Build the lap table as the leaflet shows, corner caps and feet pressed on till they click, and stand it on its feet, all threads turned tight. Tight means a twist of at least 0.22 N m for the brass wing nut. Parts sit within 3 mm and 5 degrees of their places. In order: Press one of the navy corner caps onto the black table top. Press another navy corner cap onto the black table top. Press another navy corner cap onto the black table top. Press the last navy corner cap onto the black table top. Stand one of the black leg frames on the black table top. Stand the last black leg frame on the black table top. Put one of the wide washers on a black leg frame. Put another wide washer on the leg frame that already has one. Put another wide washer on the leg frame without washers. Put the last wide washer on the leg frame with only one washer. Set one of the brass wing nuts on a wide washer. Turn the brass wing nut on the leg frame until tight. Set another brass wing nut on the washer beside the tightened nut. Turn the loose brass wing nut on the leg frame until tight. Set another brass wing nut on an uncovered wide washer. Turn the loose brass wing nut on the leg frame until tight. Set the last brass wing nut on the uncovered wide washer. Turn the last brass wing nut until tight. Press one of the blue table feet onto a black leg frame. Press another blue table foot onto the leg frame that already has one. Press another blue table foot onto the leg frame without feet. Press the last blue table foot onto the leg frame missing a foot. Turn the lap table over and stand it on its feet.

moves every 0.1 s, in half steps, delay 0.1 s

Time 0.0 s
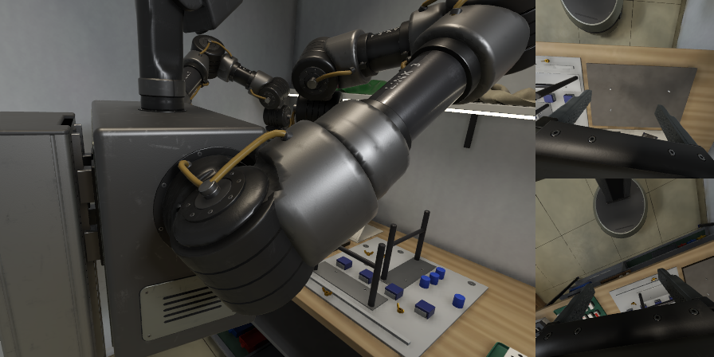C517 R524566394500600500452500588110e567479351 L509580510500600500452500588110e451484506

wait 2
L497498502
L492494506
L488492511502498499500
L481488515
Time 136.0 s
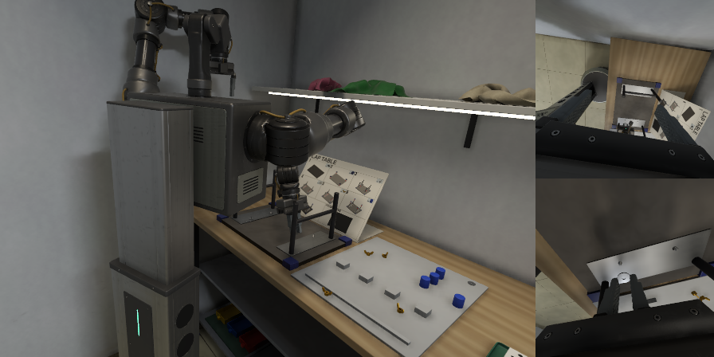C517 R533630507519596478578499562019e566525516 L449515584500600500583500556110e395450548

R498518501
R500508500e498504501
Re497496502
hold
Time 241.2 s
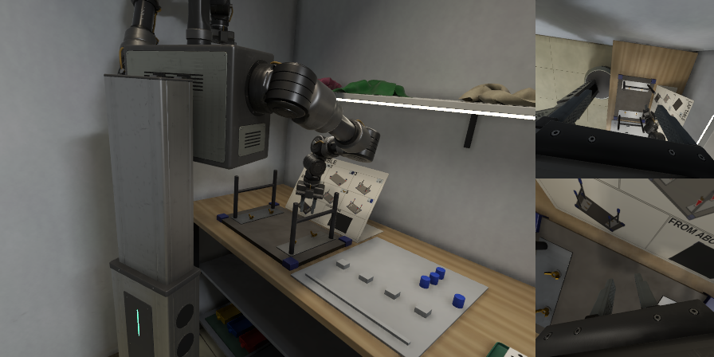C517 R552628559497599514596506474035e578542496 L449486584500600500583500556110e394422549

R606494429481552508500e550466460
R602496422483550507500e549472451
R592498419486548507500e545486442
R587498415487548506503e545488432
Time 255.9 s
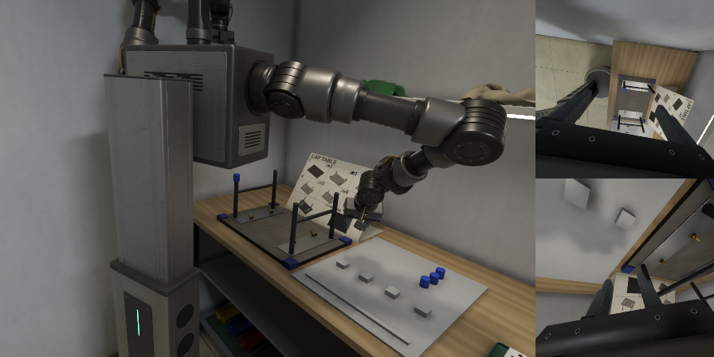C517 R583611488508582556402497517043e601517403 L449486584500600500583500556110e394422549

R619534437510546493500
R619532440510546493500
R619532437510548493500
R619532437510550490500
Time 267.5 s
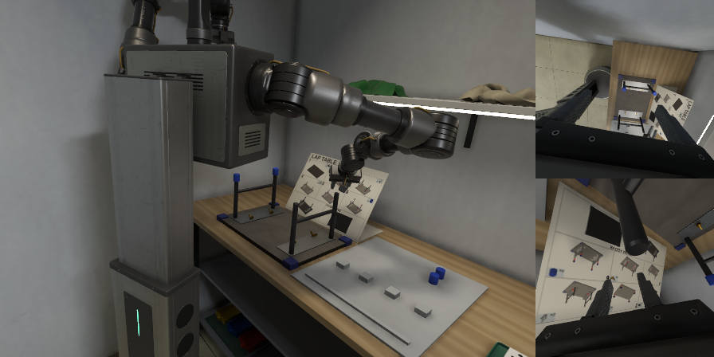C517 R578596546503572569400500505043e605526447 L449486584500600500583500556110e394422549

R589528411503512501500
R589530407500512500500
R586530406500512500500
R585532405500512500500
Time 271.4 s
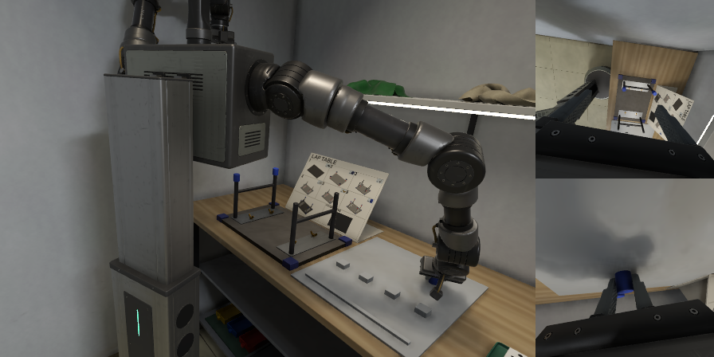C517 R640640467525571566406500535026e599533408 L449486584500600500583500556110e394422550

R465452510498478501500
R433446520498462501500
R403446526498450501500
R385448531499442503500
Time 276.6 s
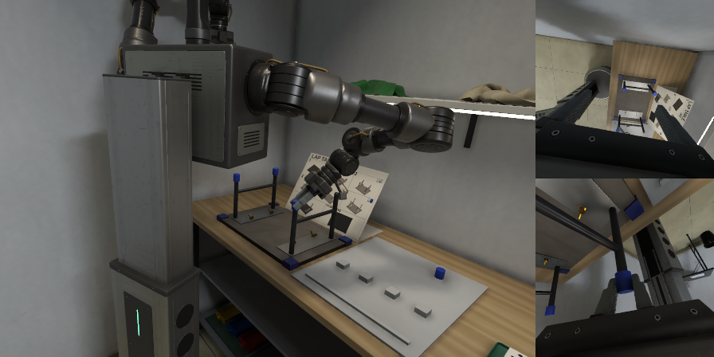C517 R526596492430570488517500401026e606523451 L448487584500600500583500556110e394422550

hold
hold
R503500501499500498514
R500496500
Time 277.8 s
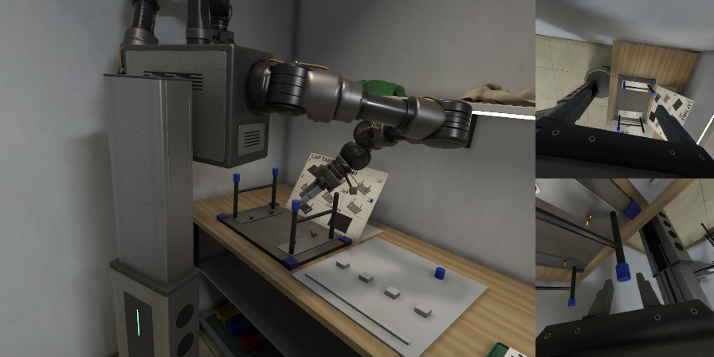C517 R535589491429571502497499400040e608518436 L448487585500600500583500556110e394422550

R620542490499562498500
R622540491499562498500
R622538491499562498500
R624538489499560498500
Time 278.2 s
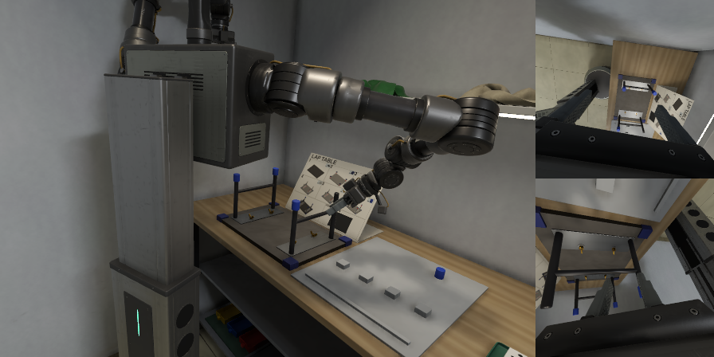C517 R560598489436571530456498410043e605515413 L449486584500600500583500556110e394422550

R624538489499560498500
R627538487499560498500
R626538485501558497500
R625538487501558497500
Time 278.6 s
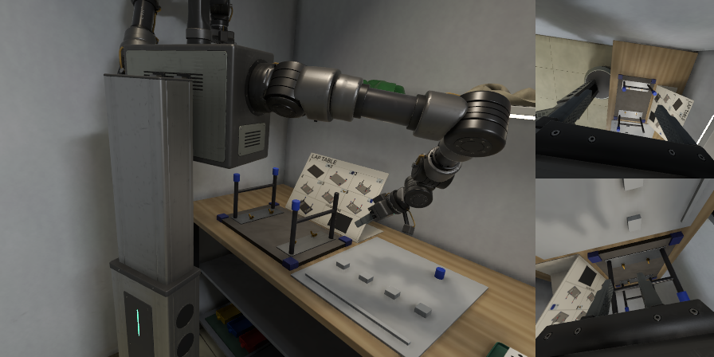C517 R586606486455571554422498438043e601513402 L449486584500600500583500556110e394422550

R623538485499558498500
R623540485500558500500
R627540483502558499500
R627538483501558497500e504520517
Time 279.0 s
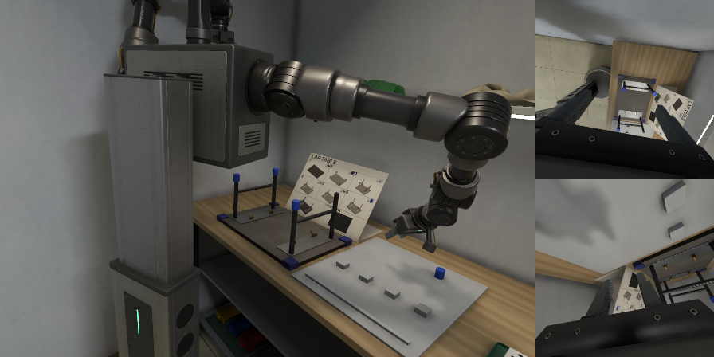C517 R613613482481572567403498475043e600515400 L449486584500600500583500556110e394422550

R626536481501558497500e505522525
R622534483503558498500e504534527
R599540485502550499500e501542526
R572544489502542499500e501544529
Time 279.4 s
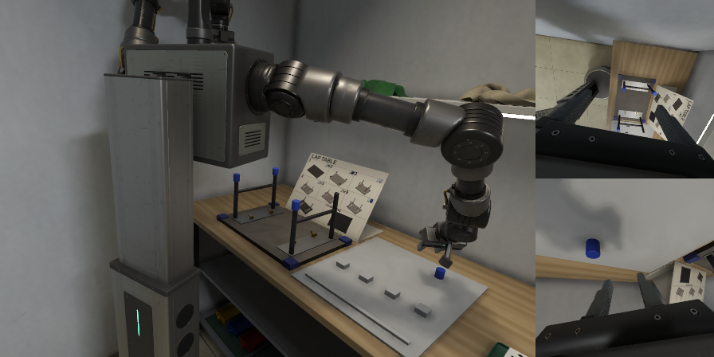C517 R639621477510571569401500515043e601520404 L449486584500600500583500556110e394421550

R539540497502526499500
R513534501
R499524503500504500500
hold
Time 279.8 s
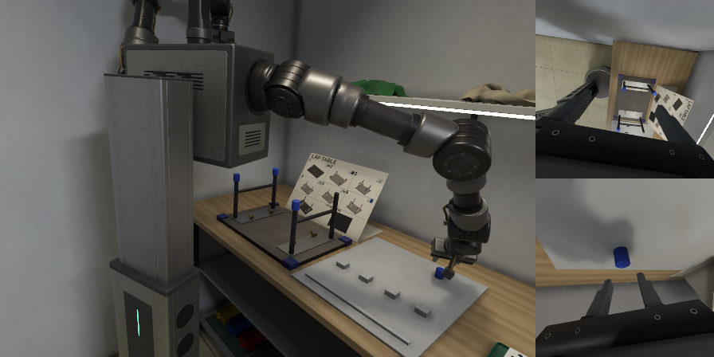C517 R650629475524571567406500534043e601528409 L449486584500600500583500556110e394421550

R497504502
hold
hold
R500500500
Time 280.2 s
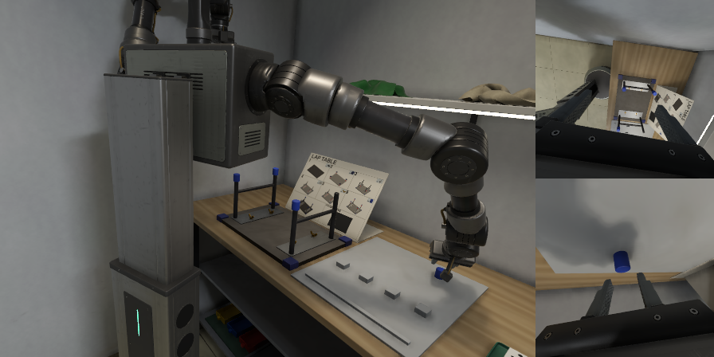C517 R649631475525571566406500535043e601529410 L449486584500600500583500556110e394421550

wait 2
R498516501
R499530503
R499538503
R501534502500500500493
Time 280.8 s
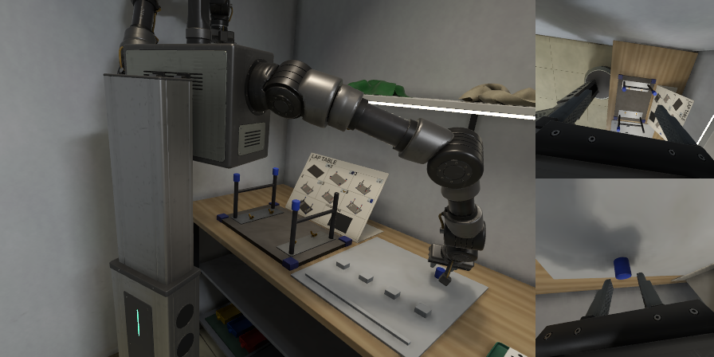C517 R649635475525571566406500535043e601532412 L449486584500600500583500556110e394421550

R500526500
R500516500
R500506500
hold
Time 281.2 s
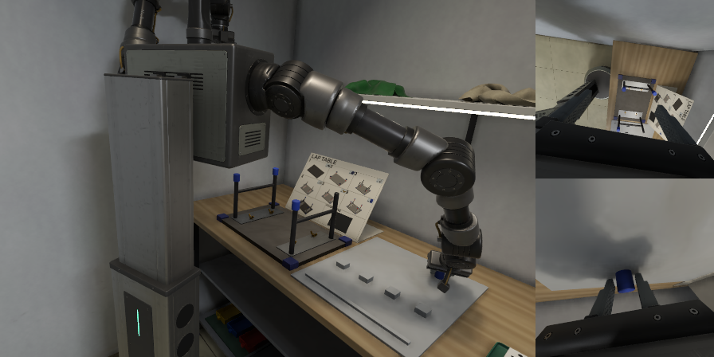C517 R649640475525571566406500535036e599537415 L449486584500600500583500556110e394421550

hold
R498500501500500500464
hold
hold
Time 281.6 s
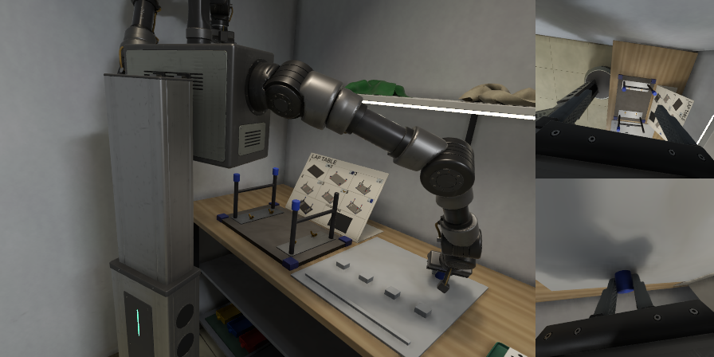C517 R649640475525571566406500535026e599537415 L449486584500600500583500556110e394421550

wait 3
R498482501
R493464505500498500500
R474446515500494500500
R447442532500488500500
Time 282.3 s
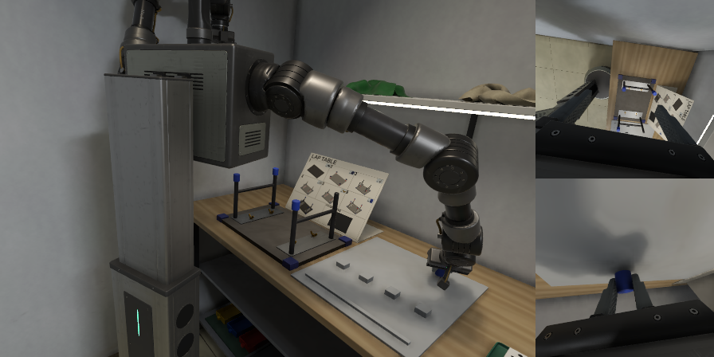C517 R649636476525571566406500535026e600534413 L449486584500600500583501556110e394421550

R425440550501486502500
R408442561499484503500
R402442563499482503500
R402440563499480503500
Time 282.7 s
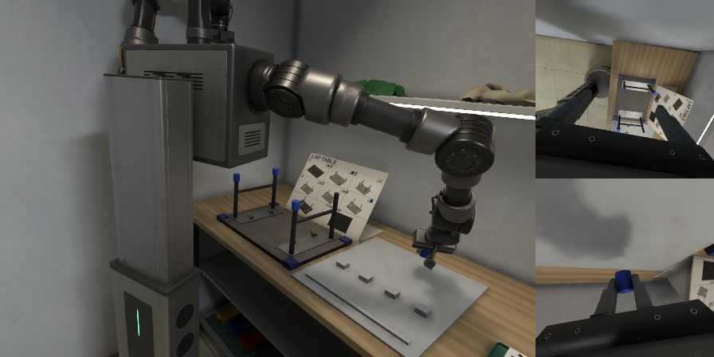C517 R635624485518571568404499527026e602523407 L449486584500600500583500556110e394421550

R406438561501482502500
R403438560501482502500
R403440560498482501500
R404440562498482501500e509484516
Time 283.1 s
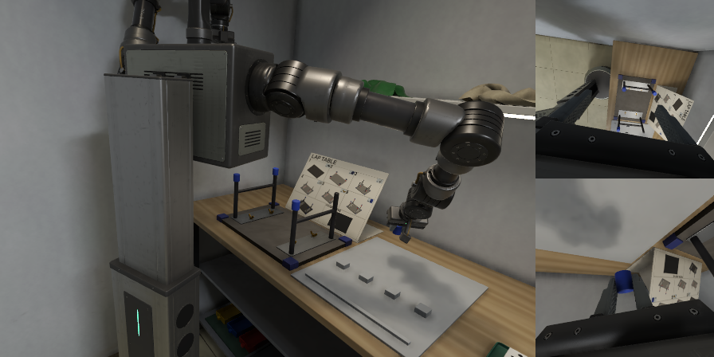C517 R615611498509571570401498514026e602518405 L449486584500600500583501556110e394421550

R402440563500482500500
R402442563500482500500
R403442560500482500500
R405440559502482499500
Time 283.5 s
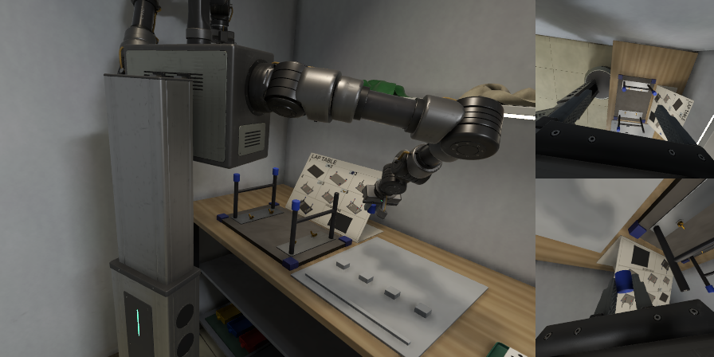C517 R594599512500571570400499501026e604516410 L449486584500600500583500556110e394422550

R408440557502482499500
R412444552502484499500
R432464540500486500500
R452486529500490500500
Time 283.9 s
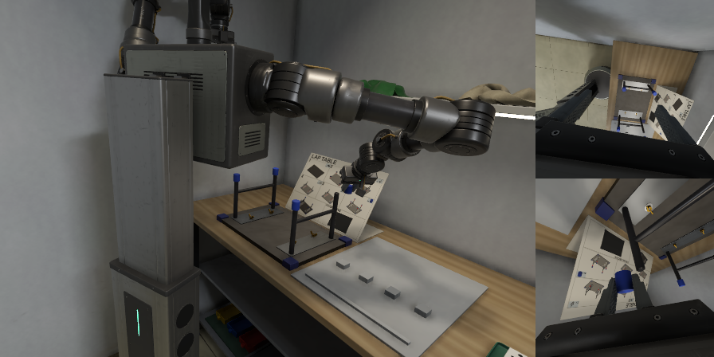C517 R576587524492571570401500489026e606517420 L449486584500600500583500556110e394421550

R477508516500494500500e502504528
R492520506
R500518500
R499510498
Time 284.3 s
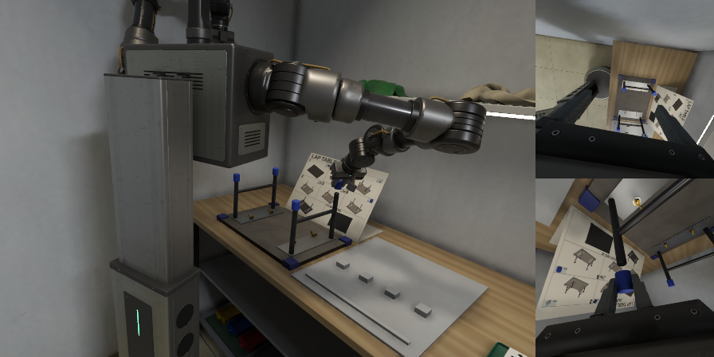C517 R569587528488571570401500483026e607518427 L449486584500600500583500556110e394421550

R500504500
hold
hold
hold
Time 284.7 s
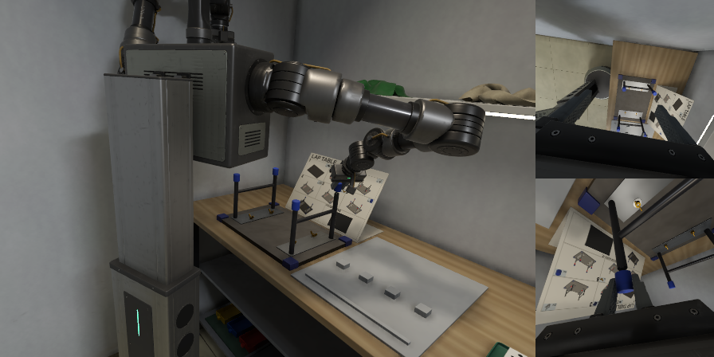C517 R569588528488571570401500484026e607519427 L449486584500600500583500556110e394421550

hold
R499502498
R498506497
R498510497
R499510498
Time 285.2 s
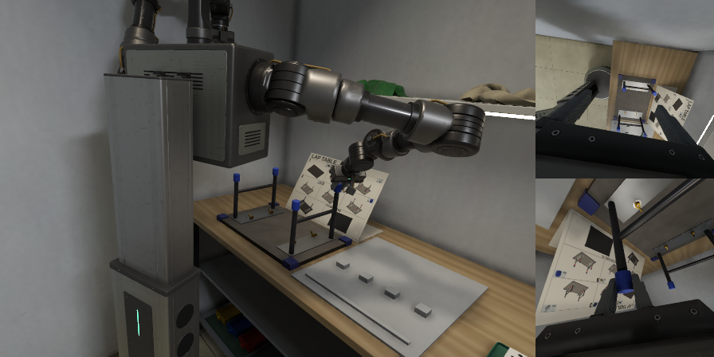C517 R569589527488571570401500484026e607519427 L449486584500600500583500556110e394421550

R500510500
R500512500
R500512500
R501514497
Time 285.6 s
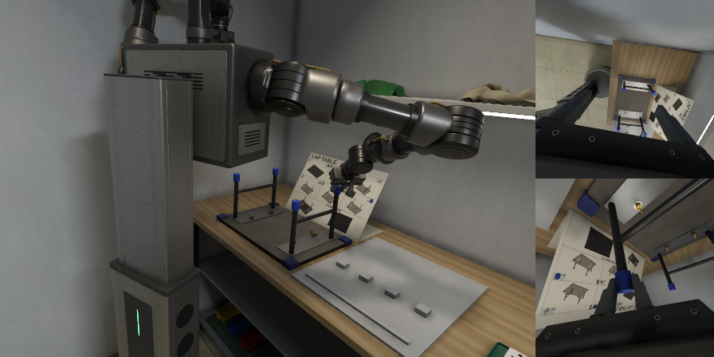C517 R569591528488570570401500484026e606521427 L449486584500600500583500556110e394421550

R501512497
R499512498
R499514498
R501512497
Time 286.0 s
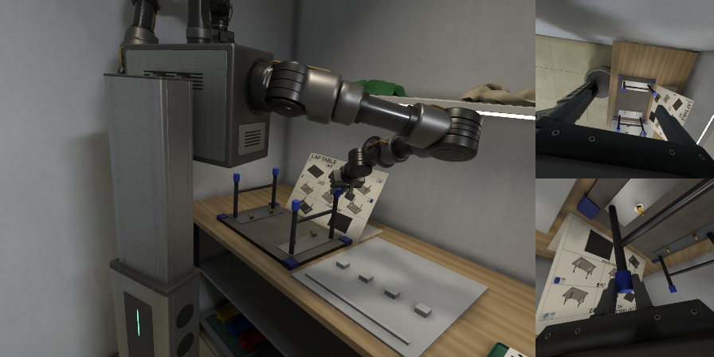C517 R569594528488571570401500484026e606522427 L449486584500600500583500556110e394421550

R501512497
R501512497
R501514497
R501518497
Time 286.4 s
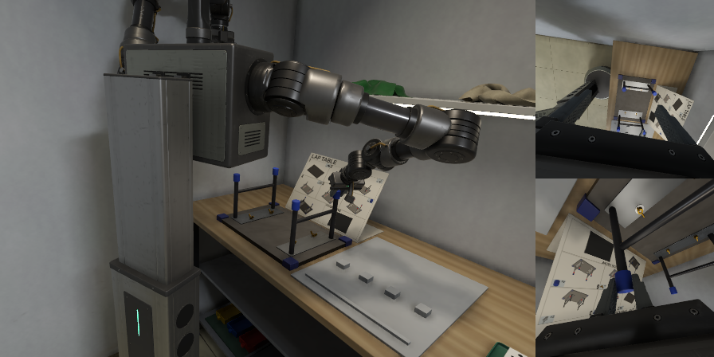C517 R569595528488570570401500484026e606523427 L448486584500600500583500556110e394421550

R501524497
R501528497
R501532497
R504502502500500500500
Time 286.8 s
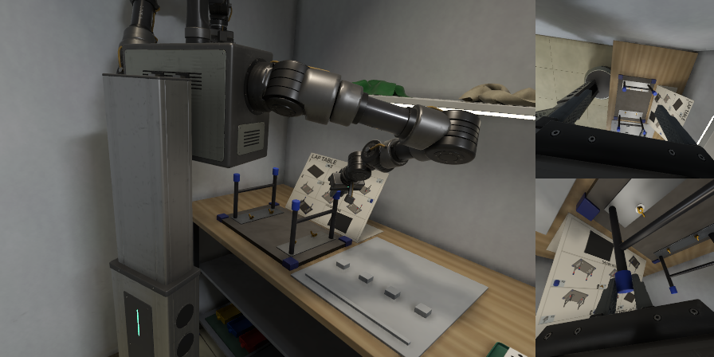C517 R569596528489569571401500484026e606524427 L448486584500600500583500556110e394421550

R502502499497500499500
hold
R502502499500500500500
hold
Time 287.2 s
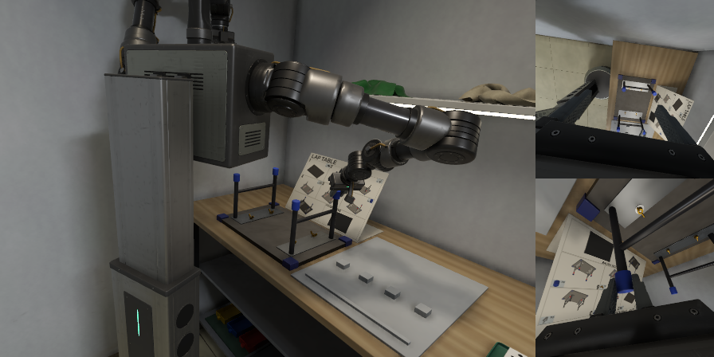C517 R569596528488570570401500484026e606523427 L449487585500600500583501556110e394421550

hold
R499502498497500499514
R500500500
R500488500
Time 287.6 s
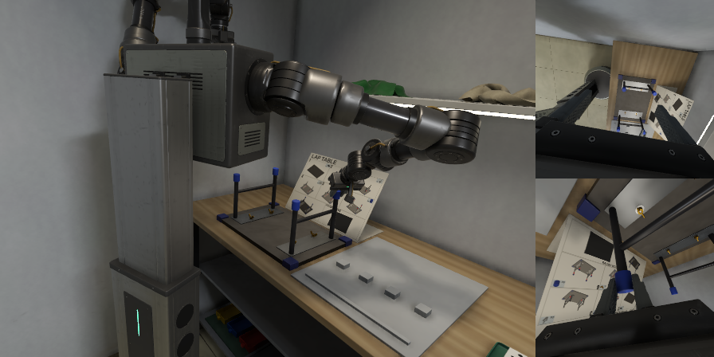C517 R569596528489571570401500484027e606523427 L449486584500600500583500556110e394421550

R500472500
R500458500
R498450501
R498436501
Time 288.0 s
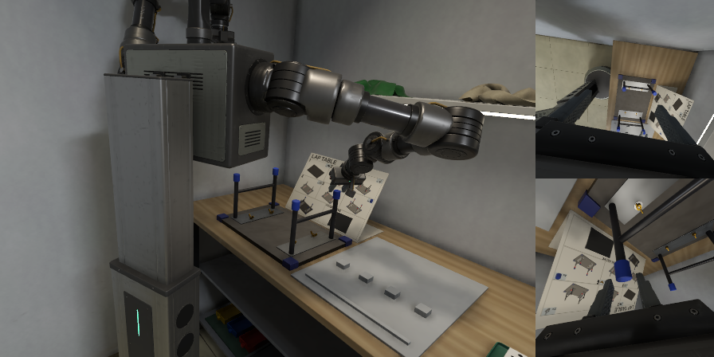C517 R569590528489571570401500484040e606521427 L449486584500600500583500556110e394421550

R501426502
R500440500
R500456500
R499478498
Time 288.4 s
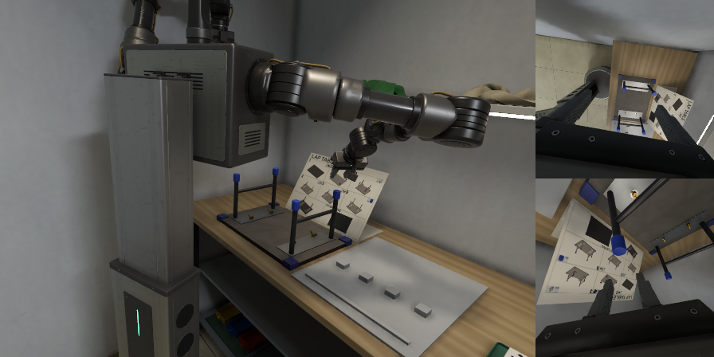C517 R569577528489571570401500484040e607515426 L449486584500600500583500556110e394421550

hold
hold
hold
B497500504
B487500515
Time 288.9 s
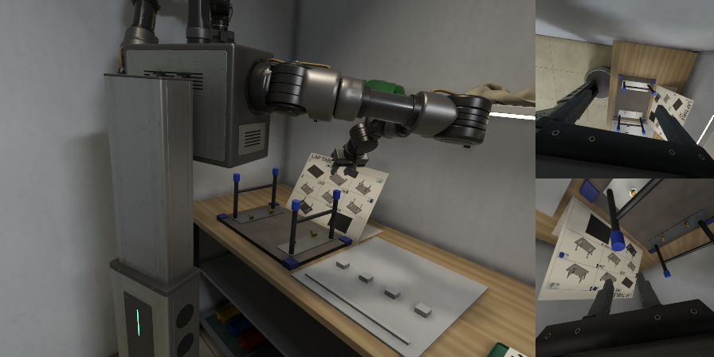C517 R569575528489571570401500484040e607513425 L449486584500600500583500556110e394421550

B472499531
R492496496 L489498491 B458498546
R487492492 L483494485 B449497556
B442497563
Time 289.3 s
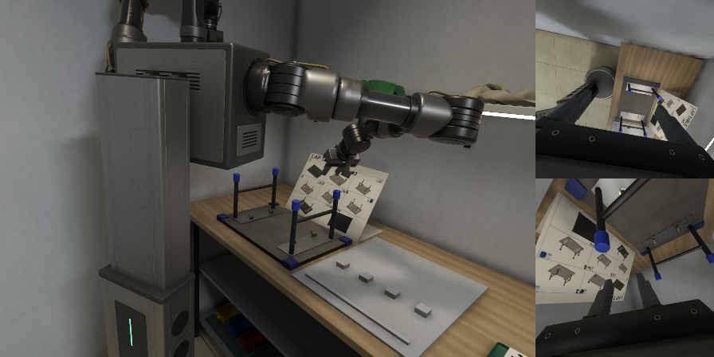C517 R559576529482571568403500476040e604514430 L434487576499600499578501563110e382421536

B440497565
B441497564
B447497559
B456498548
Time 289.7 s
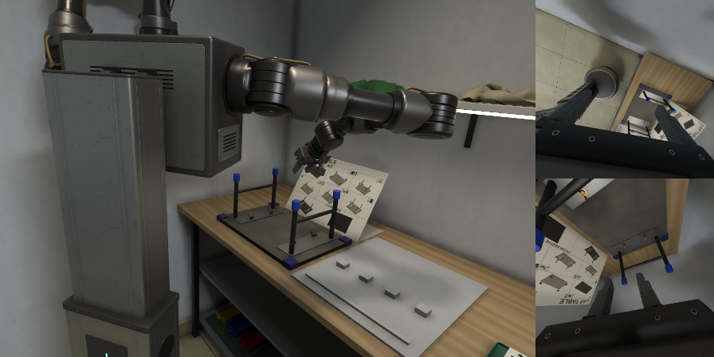C517 R530574525471571564409501458040e596514437 L399486546500600500565500576110e357421499

B470499533
B484499517
R506504508 L506504513 B495500502
B500500487
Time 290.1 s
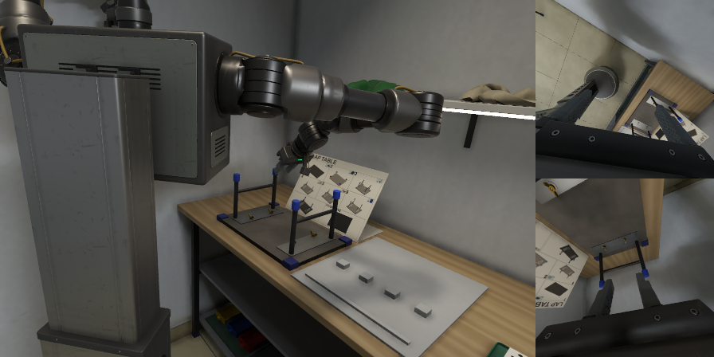C517 R516574520464571561414501448040e590514441 L383486527500600500556500583110e346421476

B501500475
R503500498 L504500499 B501500464
R502498492 L502496492 B500500452
R502498492 L502496492 B500500442
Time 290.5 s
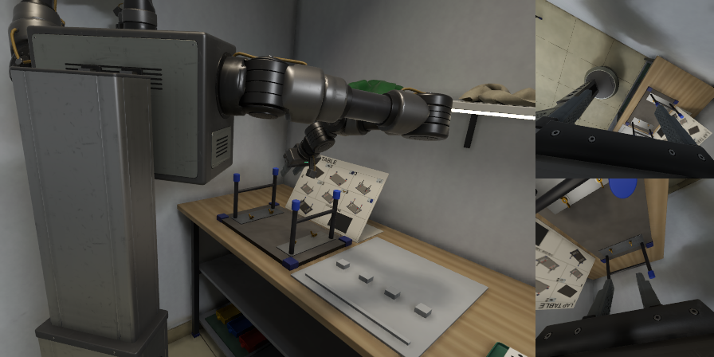C517 R524575516468571562411500454040e592514430 L392487533500600499561501579110e351421482

R502500496 B500500434
B500500429
L503502505 B500500424
R502500499 B500500422
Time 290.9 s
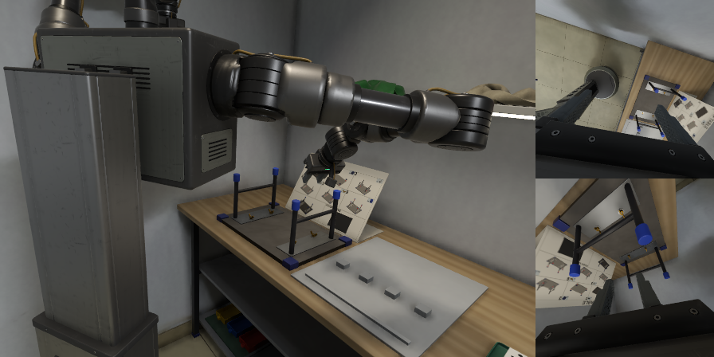C517 R543575495480571568404500472040e594514399 L416486537500600500575500566110e367421496

B500500420
B500500423
B500500428
B500500433
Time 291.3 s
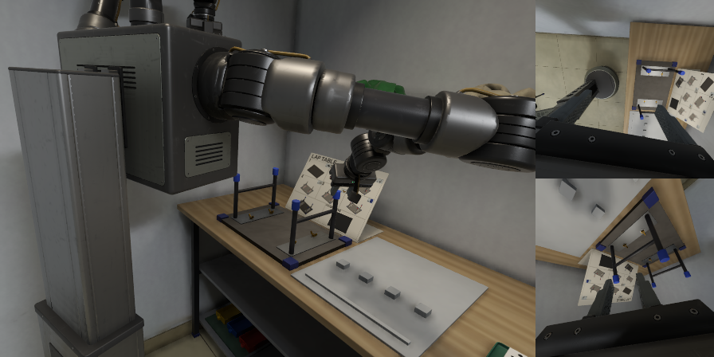C517 R560575467496571570400500494040e587513362 L447486537500600500588501547110e389421509

B500500441
B500500450
R497498502 B500500460
B500500472
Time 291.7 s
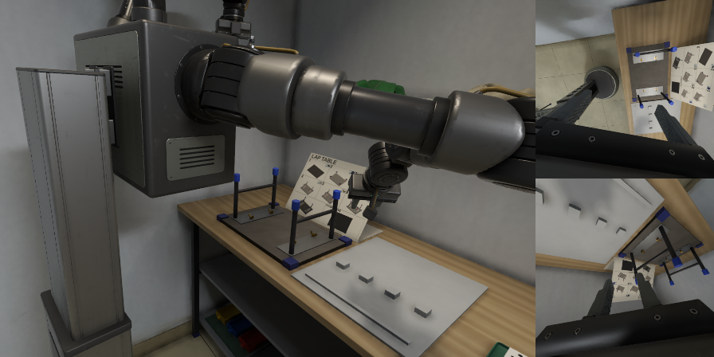C517 R569575444509571570401500512040e576513335 L470487533499600500595501530110e408421515

L496500501 B500500484
R499500506 L495500503 B503500495
B514500500
R501500504500500500500 B529500501
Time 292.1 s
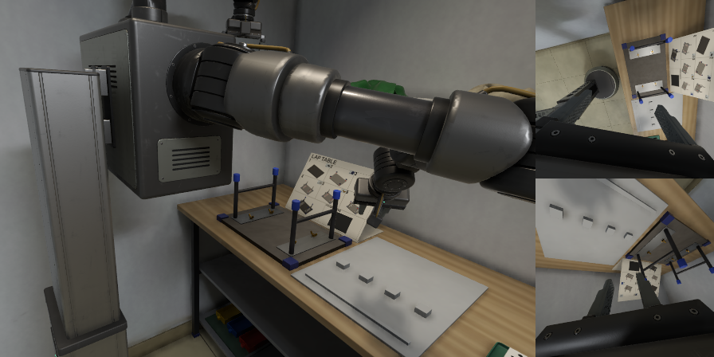C517 R571575436513571570402500518040e572514327 L477486530500600500597500525110e414421517

R506504505 B544500501
B553500501
B556500501
B551500500
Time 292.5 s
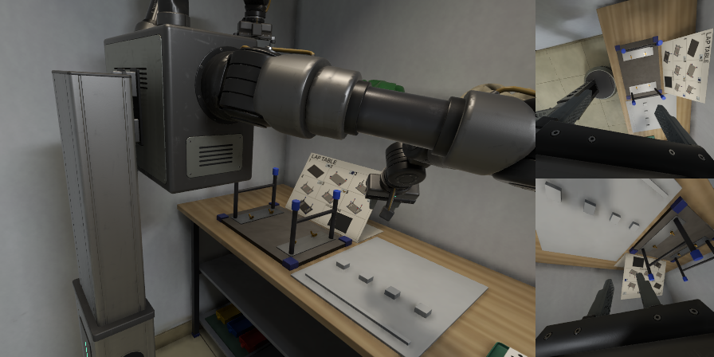C517 R583574447513571570402500518040e585514338 L489486541500600500597500525110e426421527

B541500500
B526500500
B511500500
hold
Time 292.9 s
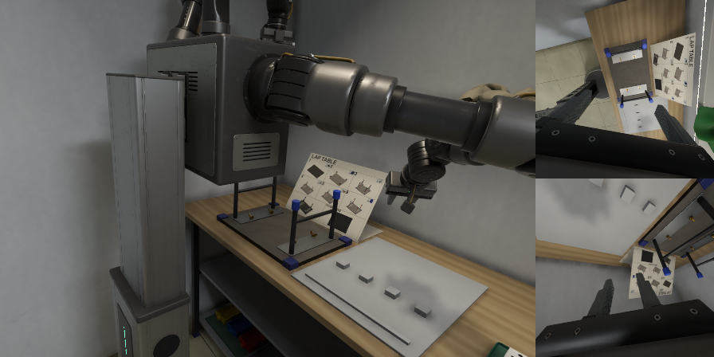C517 R598575460512571569402500518040e599514350 L504487554499600499597501525110e440421539

hold
hold
hold
hold
